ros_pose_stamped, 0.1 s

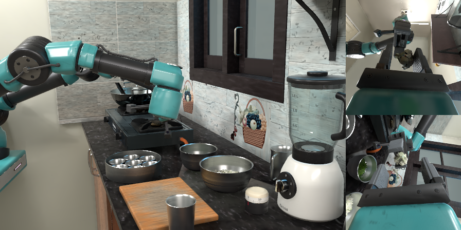R 758 -171 259, 0 98 -19, -26 18 95, 78. L 768 -109 234, 1 -99 16, 96 5 28, 48. Camera 725 -1323 465, 6 98 -20, 100 -6 -2
right_pose: {position: {x: 0.7584, y: -0.1709, z: 0.2591}, orientation: {x: -0.102, y: 0.763, z: 0.632, w: 0.082}}
right_gripper: {position: 0.0780}
left_pose: {position: {x: 0.7680, y: -0.1091, z: 0.2335}, orientation: {x: 0.519, y: 0.391, z: -0.452, w: 0.611}}
left_gripper: {position: 0.0482}

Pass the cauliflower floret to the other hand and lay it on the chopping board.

right_pose: {position: {x: 0.7583, y: -0.1711, z: 0.2591}, orientation: {x: -0.102, y: 0.764, z: 0.632, w: 0.083}}
left_pose: {position: {x: 0.7641, y: -0.1163, z: 0.2331}, orientation: {x: 0.503, y: 0.387, z: -0.468, w: 0.615}}
left_gripper: {position: 0.0480}
